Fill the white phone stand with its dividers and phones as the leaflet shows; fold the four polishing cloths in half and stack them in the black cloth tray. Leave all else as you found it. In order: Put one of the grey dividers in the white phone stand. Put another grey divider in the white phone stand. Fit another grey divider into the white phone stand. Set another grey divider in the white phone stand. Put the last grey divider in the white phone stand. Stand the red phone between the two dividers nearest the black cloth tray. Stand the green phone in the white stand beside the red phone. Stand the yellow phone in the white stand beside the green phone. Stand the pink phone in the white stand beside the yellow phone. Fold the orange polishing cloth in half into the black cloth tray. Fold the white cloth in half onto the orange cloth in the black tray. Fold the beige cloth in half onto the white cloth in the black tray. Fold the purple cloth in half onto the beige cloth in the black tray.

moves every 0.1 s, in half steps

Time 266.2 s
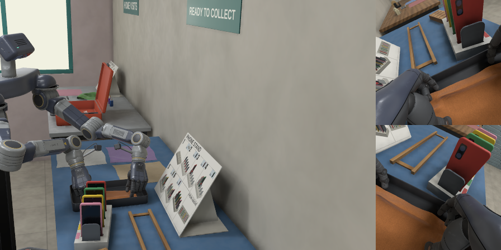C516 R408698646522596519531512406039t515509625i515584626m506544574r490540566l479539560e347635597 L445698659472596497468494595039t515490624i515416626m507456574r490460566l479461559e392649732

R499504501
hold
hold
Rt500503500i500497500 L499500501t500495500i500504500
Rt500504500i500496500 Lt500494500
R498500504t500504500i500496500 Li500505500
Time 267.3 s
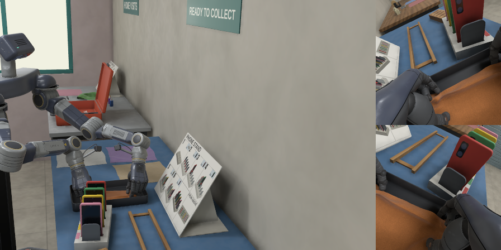C516 R408699647522596519531512406027t515517625i515574626m506544574r490540566l479539560e347635598 L445699659472596497468494595025t515481624i515426626m507456574r490460566l479461559e392649732

Rt500504500i500494500 Lt500496500i500506500
R499498501t500505500i500494500 Lt500496500i500506500
Rt500505500i500494500 Lt500496500i500506500
Rt500505500i500494500 Lt500496500i500506500
Rt500505500i500494500 Lt500496500i501506500
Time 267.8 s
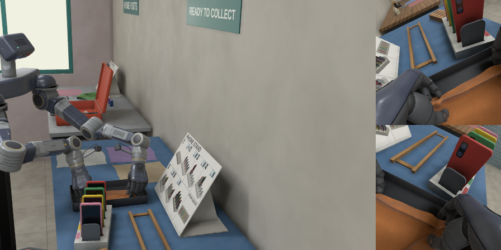C516 R408698647522596519531512406016t515523625i516565626m506544574r490540566l479539560e347635598 L445699659472596497468494595015t515475624i515436626m507456574r490460566l479461559e392649732

Rt499505500i500493500 Lt500495500i501506500
Rt499506500i500493500 Lt500495500i501506500
Rt500506500i501493500 Lt499495500i500506500
Rt500506500i501493500 Lt499495500i500506500
Rt500506500i501493499 Lt500495500i501507499
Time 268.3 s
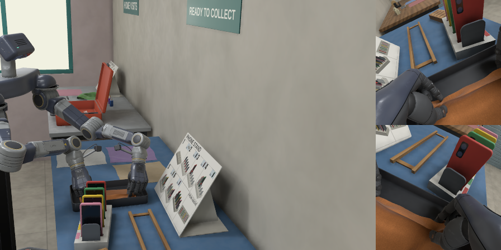C516 R408698647522596519531512406002t515532625i516555626m506544574r490540566l479539560e347635598 L445699659472596497468494595003t515468625i516444626m507456574r490460566l479461559e392649732

Rt500506499i501493498 Lt500495500i501507499
Rt500506499i501494498 Lt500494500i501506499
Rt500506500 Lt500493499i501506498
Lt501492499
Rt500507499 Li500501500
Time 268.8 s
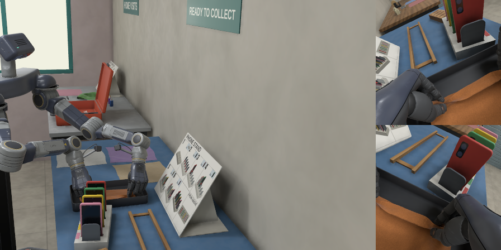C516 R408698647522596519531512406000t515536625i517551625m506544574r490540566l479539560e347635598 L445699659472596497468494595000t515465625i517449625m507456574r490460566l479461559e392649732

Rt501510497i501493498m500500499l500500499 Lt502484495i502512496m500500499r500500499l500500499
Rt503523491i504479491m500500497r500501498l500500497 Lt503472488i505526488m500500497r500500497l500500497
Rt504534483i506467482r500500497l501500497 Lt505462481i507536479
Rt505538480i507465479m500500497r500500497 Lt505460480i507535478m500500497r500500497l501500497
Rm500500497r500500497l501501497 Lm500500497r500500497
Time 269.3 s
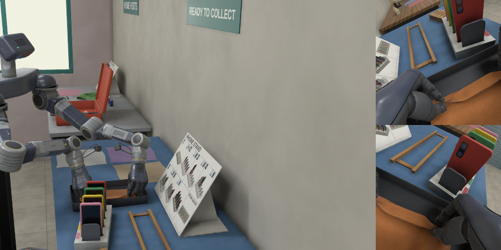C516 R408698647522596519531512406000t515538625i517551626m506544571r490540563l479539557e347635598 L445699659472596497468494595000t515464625i517449625m507456571r490460563l479461556e392649732

Ri507465479m500500497r500500497 L497498503m500500497r500500497l500500498
R497500503m500500497r500500497l500501498 Lm500500497r500500497l500500498
R498500504m500500497r500500497l500500498 Lm500500497r500500497l500500498
R498498504m500500497l500500498 Lm500500497l500499498
R498498504m500500497r500501497l500501498 Lm500500497r500499498l500499498
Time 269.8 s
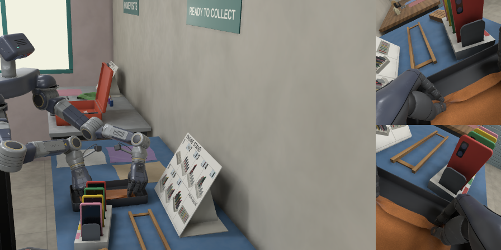C516 R407698647522596519531512406000t515538625i517551626m506544566r490540559l479540553e348635598 L445699659472596497468494595000t515463625i517449626m507456566r491460559l479460553e392649732

Rm500500497l500501498 Lm500500497
R497500503 L497498503m500499498r499499498l500499499
R497500503m500501498r500501499l500501499 Lm500499498r499499499l500499499
L498500504
R498498504r499501499 Lr500498499
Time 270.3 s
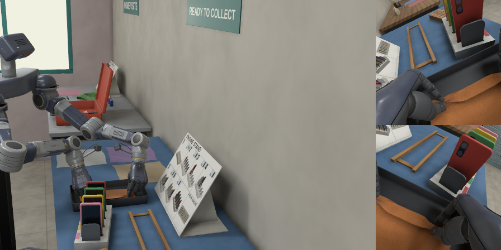C516 R407699647523596519531512406000t515538625i517551626m506545563r490542557l478542551e348636598 L445699659472596497468494595000t515463625i517449626m507455563r490459557l478459551e392650732

Rr499501499
R497500503
hold
Rr500501500
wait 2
R499494501496500498500 L499492501503500500500
